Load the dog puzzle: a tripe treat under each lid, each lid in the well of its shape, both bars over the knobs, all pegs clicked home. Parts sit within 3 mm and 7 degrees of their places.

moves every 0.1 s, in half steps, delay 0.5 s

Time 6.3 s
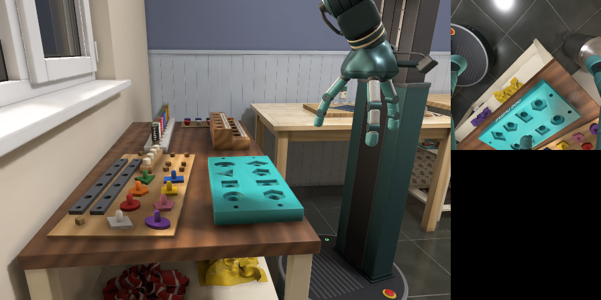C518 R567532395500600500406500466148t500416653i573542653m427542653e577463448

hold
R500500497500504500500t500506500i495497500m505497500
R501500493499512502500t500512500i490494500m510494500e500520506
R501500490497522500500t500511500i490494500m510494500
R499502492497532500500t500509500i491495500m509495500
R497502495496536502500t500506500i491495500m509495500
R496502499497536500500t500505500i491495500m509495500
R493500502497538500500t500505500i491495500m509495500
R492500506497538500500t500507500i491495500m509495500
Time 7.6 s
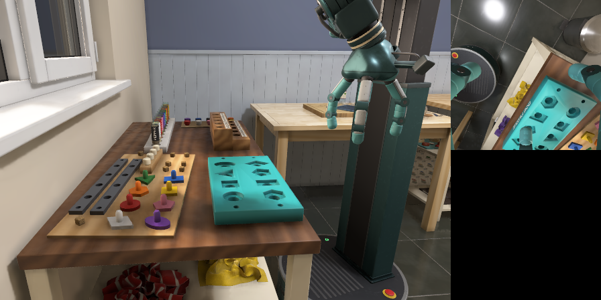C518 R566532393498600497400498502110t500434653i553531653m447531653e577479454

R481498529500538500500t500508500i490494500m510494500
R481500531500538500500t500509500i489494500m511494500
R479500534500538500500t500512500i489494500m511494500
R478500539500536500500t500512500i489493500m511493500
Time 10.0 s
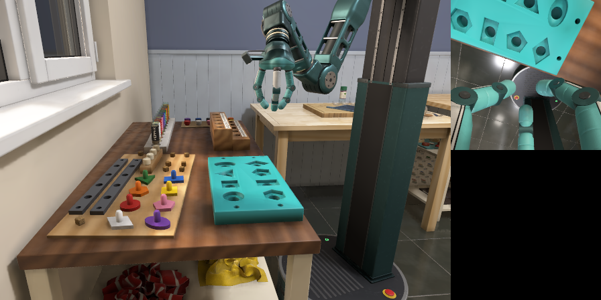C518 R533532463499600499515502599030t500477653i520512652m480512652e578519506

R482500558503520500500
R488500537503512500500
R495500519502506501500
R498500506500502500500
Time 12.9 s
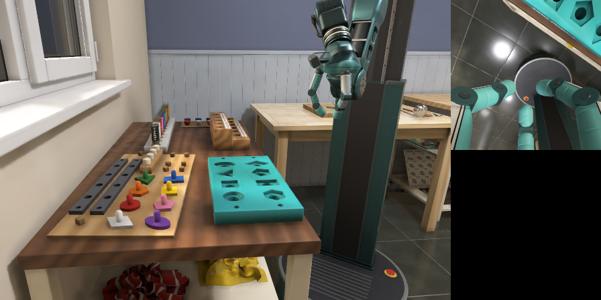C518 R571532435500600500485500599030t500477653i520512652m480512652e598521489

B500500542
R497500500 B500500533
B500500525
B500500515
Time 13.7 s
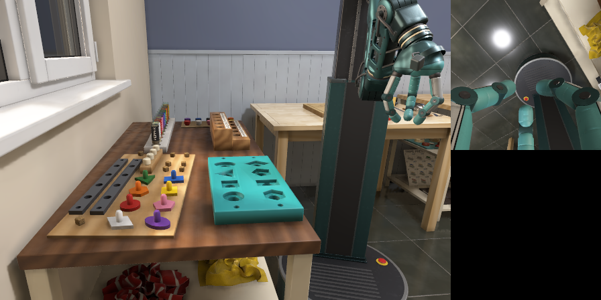C518 R608532421500600500452500587030t500477653i520512652m480512652e615521480

B543500499
B552500500
B559500500
B563500500
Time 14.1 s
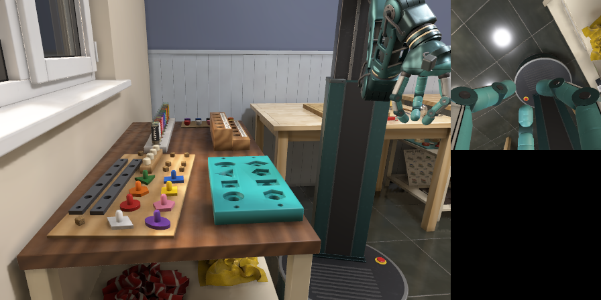C518 R609532420500600500450500587030t500477653i520512652m480512652e615521477

B563500500
B560500501
B555500501
B547500500
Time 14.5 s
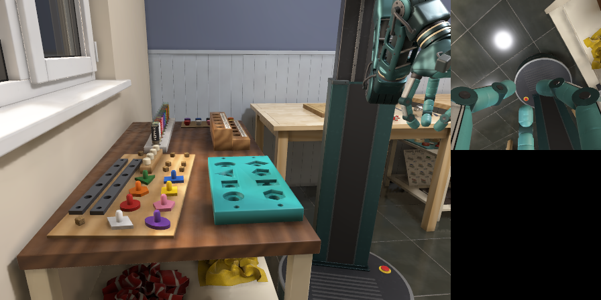C518 R606532399500600500450500587030t500477653i520512652m480512652e611521456

B537500500
B525500500
B513500500
B503500497
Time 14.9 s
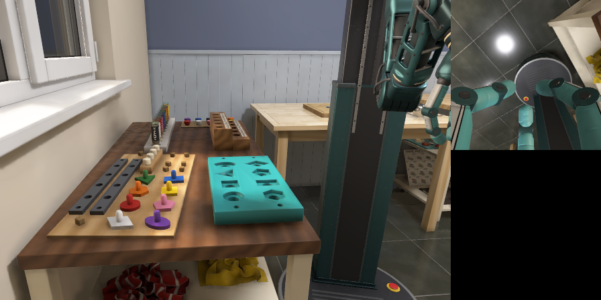C518 R601532373500600500450500586030t500477653i520512652m480512652e606521430

B499500491
B499500483
B500500475
R497502497 B500500467
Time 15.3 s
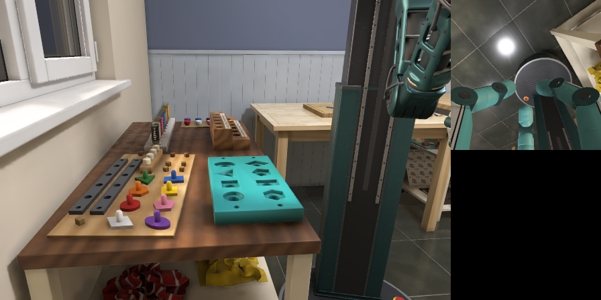C518 R599532358500600501450500586030t500477653i520512652m480512652e604521418

B500500459
B500500452
B500500446
R499498502 B500500440
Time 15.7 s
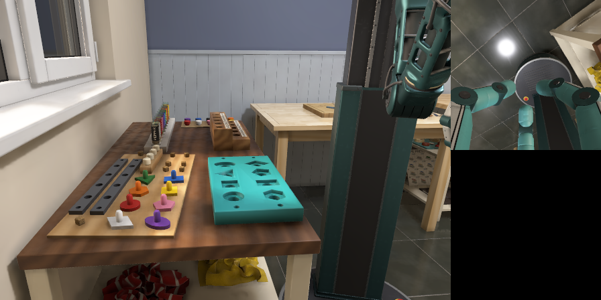C518 R596532360500600500452500588030t500477653i520512652m480512652e603521419

B500500435
B500500431
B500500427
B500500422
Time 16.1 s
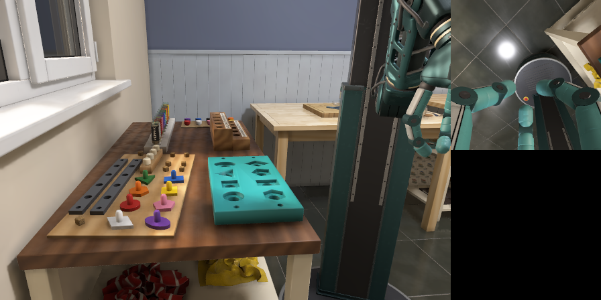C518 R581532363500600500464500593030t500477653i520512652m480512652e595521422

B500500420
B500500418
B500500417
R500500500 B500500416
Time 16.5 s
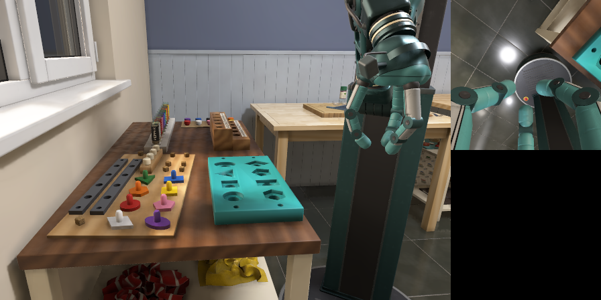C518 R560532373500600500484500599030t500477653i520512652m480512652e586521428

B500500417
B500500418
B500500420
B500500424
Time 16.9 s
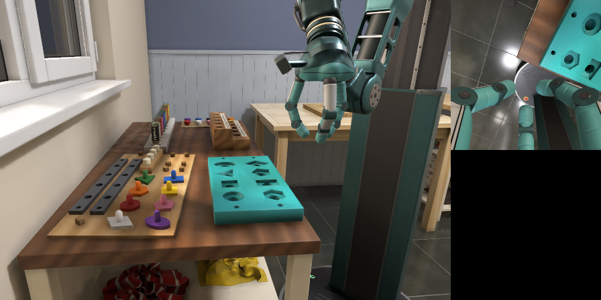C518 R539532390500600500508500600030t500477653i520512652m480512652e576521437

B500500427
B500500431
B500500435
B500500442
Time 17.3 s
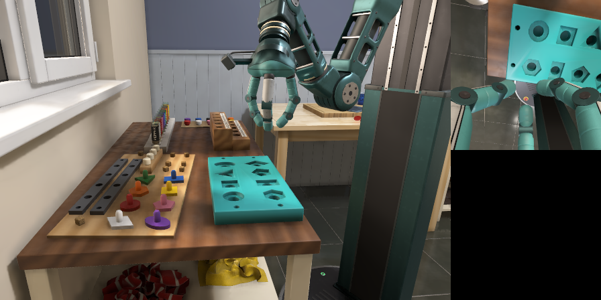C518 R523532409500600500530500595030t500477653i520512652m480512652e571521445

B500500448
B500500455
B500500462
B500500469
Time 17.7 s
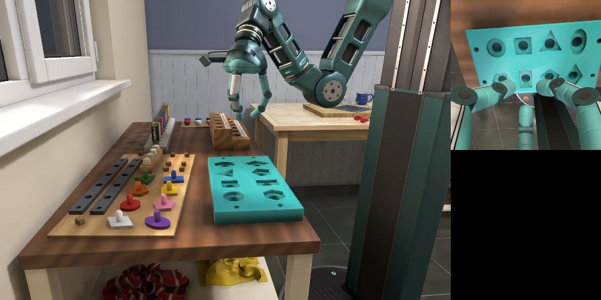C518 R511532435500600500552500585030t500477653i520512652m480512652e566521459

R500500497 B500500476
B500500484
B500500493
R501500498 B506500499
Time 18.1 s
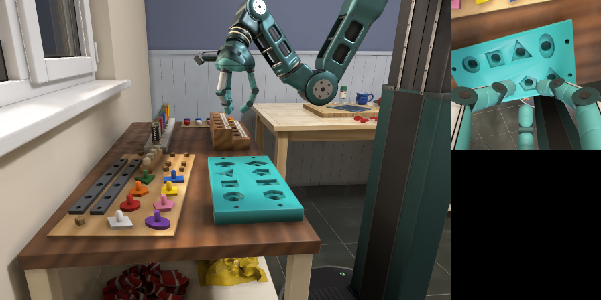C518 R507532451500600500565500576030t500477653i520512652m480512652e565521466

B518500501
B527500500
B526500500
B514500500
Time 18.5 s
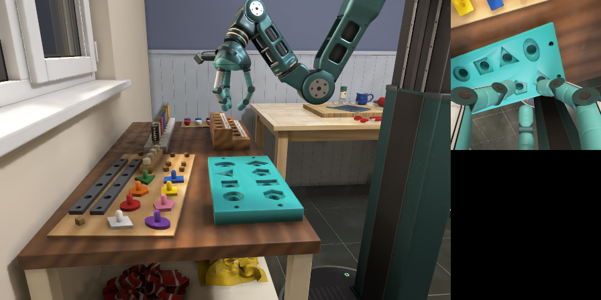C518 R506532458500600500569500572030t500477653i520512652m480512652e565521469

hold
hold
hold
hold
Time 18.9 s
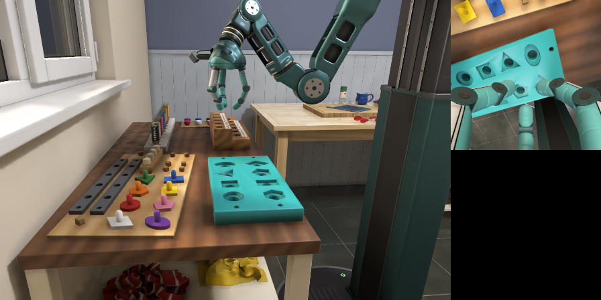C518 R499532457500600500569500572030t500477653i520512652m480512652e556521468

hold
hold
hold
hold
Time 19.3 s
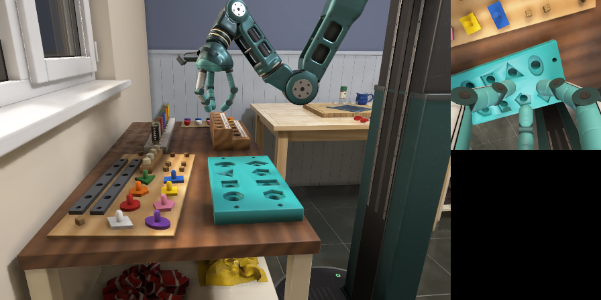C518 R497532457500600500569500572030t500477653i520512652m480512652e555521468

R500506503500496500500
R487520503500490500500
R472538505500480500500
R462552508500472500500
